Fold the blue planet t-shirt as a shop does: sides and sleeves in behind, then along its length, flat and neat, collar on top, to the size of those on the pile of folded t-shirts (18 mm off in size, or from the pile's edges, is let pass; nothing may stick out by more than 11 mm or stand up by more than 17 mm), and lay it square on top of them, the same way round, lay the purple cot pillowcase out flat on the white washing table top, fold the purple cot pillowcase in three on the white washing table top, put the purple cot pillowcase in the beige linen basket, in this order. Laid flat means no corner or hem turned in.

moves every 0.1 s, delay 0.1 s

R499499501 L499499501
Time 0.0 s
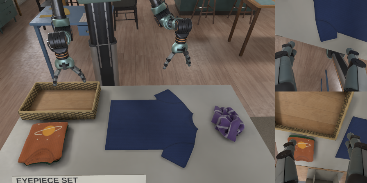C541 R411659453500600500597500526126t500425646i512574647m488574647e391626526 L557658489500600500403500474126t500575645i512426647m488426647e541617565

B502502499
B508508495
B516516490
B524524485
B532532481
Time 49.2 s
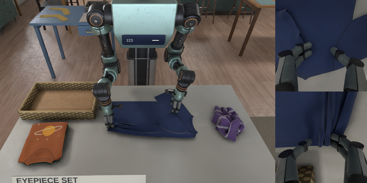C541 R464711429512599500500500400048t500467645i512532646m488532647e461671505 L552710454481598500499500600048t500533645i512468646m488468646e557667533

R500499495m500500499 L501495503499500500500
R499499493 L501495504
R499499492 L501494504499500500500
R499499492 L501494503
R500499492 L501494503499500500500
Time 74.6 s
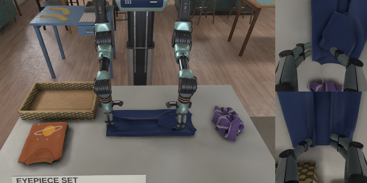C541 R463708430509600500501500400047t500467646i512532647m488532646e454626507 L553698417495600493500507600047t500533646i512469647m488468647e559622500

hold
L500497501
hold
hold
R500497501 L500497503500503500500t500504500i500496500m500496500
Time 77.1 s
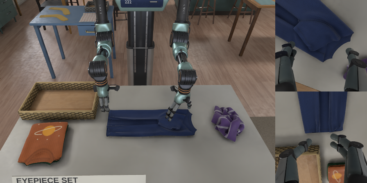C541 R459683433506600500501500400047t500467646i512532647m488532646e454629513 L555693429499600499584501554126t500575645i512426647m488426646e558627509

R496488505 L500501503500510499500
R498492504 L500500503
hold
L500500501500500500500
hold
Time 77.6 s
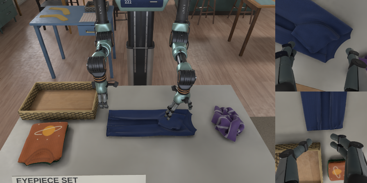C541 R458679435505600500501500400047t500467646i512532647m488532646e453630514 L555694430500600500590500543126t500575645i512426647m488426646e558627510

hold
Lt500501500
R500499501 Lt500505498i500495498m500495498
Lt500514492i500486493m500486493
Lt500521485i500477486m500477486
Lt500522482i500476484m500477484
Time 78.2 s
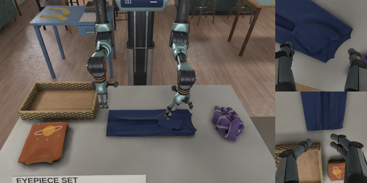C541 R458679435506600500501500400047t500467646i512532647m488532646e453629514 L555694430500600500590500543126t500583641i512418643m488418643e558627510

Lm500483488
Lm500491493
hold
hold
B500499500
B500491500
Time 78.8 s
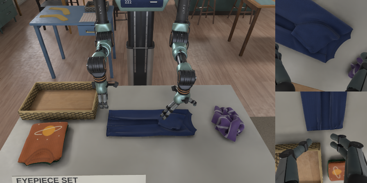C541 R458679435506600500501500400047t500467646i512532647m488532646e453629514 L555694430500600500590500543126t500601626i512398629m488398629e558627510

B500477500
R497500501500500500500 L498498501 B500461500
B500448500
B500442500
B500444500
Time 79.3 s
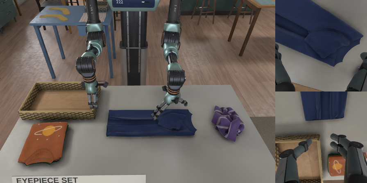C541 R441679435505600500501500400047t500467646i512532647m488532646e439630514 L539694430500600500590500543126t500601626i512398629m488398629e544627510

B499451500
R507497501 B499464500
B500481500
hold
hold
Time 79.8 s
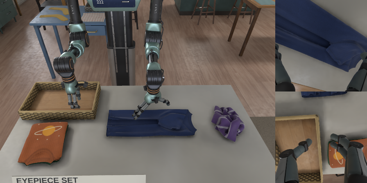C541 R421679435506600500501500400047t500467646i512532647m488532646e418629514 L519694430501600500590499543126t500601626i512398629m488398629e523627510

hold
hold
hold
hold
hold
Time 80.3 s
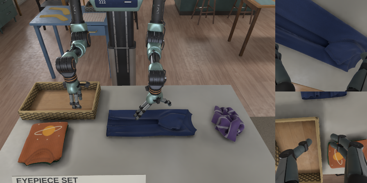C541 R423679435505600500501500400047t500467646i512532647m488532646e418629514 L521694430500600500590500543126t500601626i512398629m488398629e523627510

hold
hold
L501504501
L500509501
L500513501
